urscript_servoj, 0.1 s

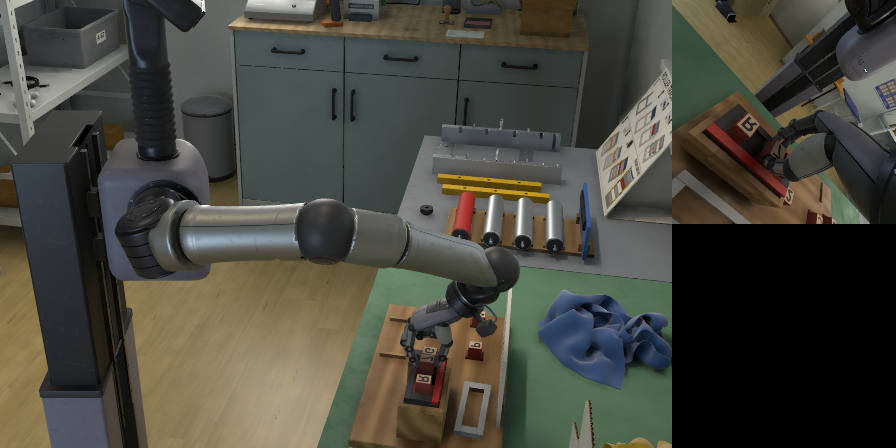R joints 109 25 41 64 148 95 34, 488 -164 117, 0 0 -100, -97 26 0, 20, tips 13 21 104, 20 54 106, 6 55 105, -8 36 47. Torso joints 766. Base. Camera 329 -1302 951, 1 89 -46, 100 -1 0
servoj([1.9032, 0.4398, 0.7196, 1.1193, 2.5883, 1.6546, 0.5889])
rq_move(192)
set_thumb([0.013, 0.021, 0.104])
set_index([0.020, 0.054, 0.106])
set_middle([0.006, 0.055, 0.105])
set_ring([-0.008, 0.036, 0.047])
set_torso([0.766])
set_base([0.000, 0.000, 0.0000])

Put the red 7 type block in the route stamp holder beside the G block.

servoj([1.8832, 0.4119, 0.7167, 1.0803, 2.5908, 1.6784, 0.5949])
rq_move(239)
set_thumb([0.015, 0.031, 0.102])
set_index([0.020, 0.048, 0.105])
set_middle([0.005, 0.052, 0.104])
